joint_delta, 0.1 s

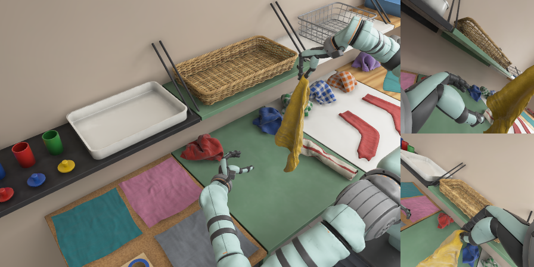R joints 90 44 -38 114 106 -119 115, 472 -19 441, 4 27 -96, 98 17 9, 0, tips 11 32 105, 16 41 105, 3 37 104. L joints 13 60 -14 106 145 -41 16, 462 216 225, -11 -98 -18, -99 11 0, 60, tips 13 -3 104, 18 -75 105, 3 -76 105. Torso joints 238. Base. Camera -129 776 1028, 63 -43 -65, -58 -81 -4

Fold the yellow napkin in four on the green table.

R503500500499502499501501t503516494i500490496m501497498 L484439512485495490493501t500500500i500500500m500500500 B500500500
